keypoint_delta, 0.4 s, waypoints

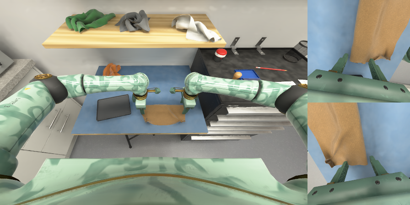R 176 532 301, 0 100 0, 0 0 100, 65. L -63 531 298, 0 100 0, 0 0 -100, 62. Base. Head 0 58. Camera 1381, 0 85 53, 100 0 0

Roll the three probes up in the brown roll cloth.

R500512500501501505501500496 L500513500500500505500500496 B500500500
